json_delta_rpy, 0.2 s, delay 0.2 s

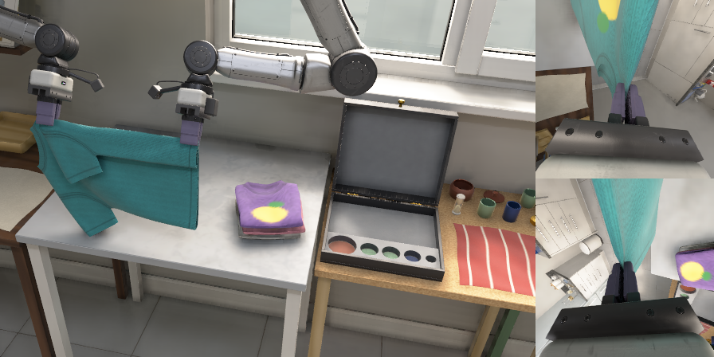R -83 -106 300, -53 1 -85, 85 -3 -53, 3. L -76 228 300, -53 2 -85, -84 2 53, 5. Base. Camera -1073 -414 895, 82 11 -56, 16 -99 4

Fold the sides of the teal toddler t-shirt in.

{"right": {"position": {"x": 16.4, "y": -0.6, "z": -14.8}, "grip": 0.00}, "left": {"position": {"x": 15.7, "y": -0.1, "z": -14.0}, "grip": 0.07}}
